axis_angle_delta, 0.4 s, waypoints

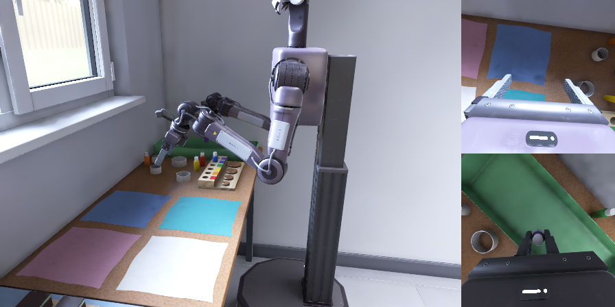R 485 -380 122, 26 -23 -94, -66 -75 0, 25. L 528 171 185, 50 -1 -87, 0 -100 1, 110. Base. Camera 109 1301 606, 14 -94 -33, -99 -15 1

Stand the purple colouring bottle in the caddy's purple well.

right position: -8.1 11.7 -1.6; rotation: 0.00 0.03 1.00 11.3; gripper: 2.2
left position: 0.0 0.0 0.0
